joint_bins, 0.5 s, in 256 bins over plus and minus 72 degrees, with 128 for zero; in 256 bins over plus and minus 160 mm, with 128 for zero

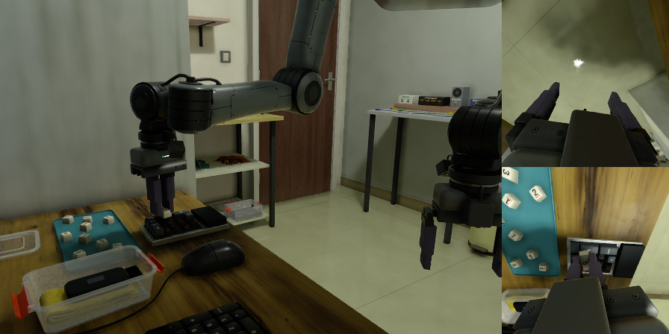R joints -1 7 34 89 70 -96 17, 278 -543 55, 0 -1 -100, -86 51 0, 16. L joints -1 1 -44 90 8 -89 36, 320 -11 19, 0 0 -100, 0 -100 0, 94. Torso joints 516. Base. Camera 910 -208 308, -94 -23 -24, -23 97 -1

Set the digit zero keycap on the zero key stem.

114 122 116 145 125 127 166 31 128 128 128 128 128 128 128 255 129 128 128 128
